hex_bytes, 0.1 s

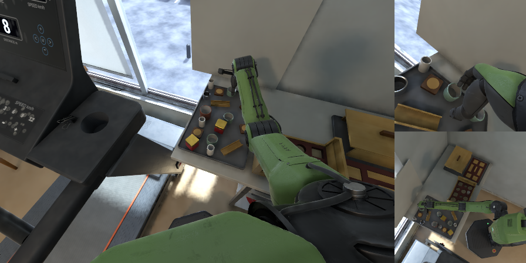R 185 575 634, 1 100 -3, 25 2 97, 54, tips 15 12 125, 24 81 125, 7 82 125, -10 40 66. Base. Camera 650, 0 84 54, 100 0 0

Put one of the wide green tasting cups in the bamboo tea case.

81B86581B7FF80E7EF6EC800800800800800800800800800800800800800800800
